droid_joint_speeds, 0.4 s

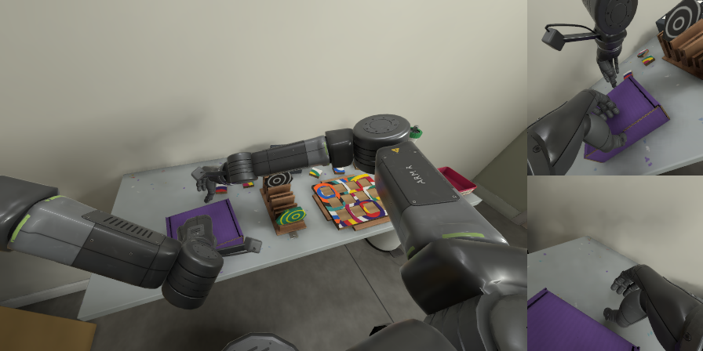R joints 93 30 -109 96 45 -35 90, 556 -11 62, 3 39 -92, 98 18 11, 37, tips 15 21 125, 21 73 126, 4 72 125, -12 73 122, -28 75 109. L joints 104 9 -121 129 -142 90 -50, 381 3 68, 23 0 -97, -97 2 -23, 39, tips 15 -20 125, 21 -73 125, 4 -74 125, -13 -74 122, -28 -76 109. Torso joints 291. Base. Camera 92 -32 547, 67 -27 -69, -36 -93 1

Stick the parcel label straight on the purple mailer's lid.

[0.21, 0.24, 0.04, 0.25, -0.01, -0.28, 0.00, 0.62, 0.000, 0.000, 0.000, 0.000, 0.000, 0.000, 0.000, 0.000, 0.000, 0.000, 0.000, 0.000, 0.000, 0.000, 0.000, 0.27, 0.80, 0.02, 0.10, -0.05, -0.76, -0.42, 0.63, 0.000, -0.001, 0.000, 0.000, -0.001, -0.001, 0.000, 0.003, 0.000, 0.000, 0.000, 0.000, 0.000, 0.000, 0.000, 0.000, 0.000, 0.000, 0.000]
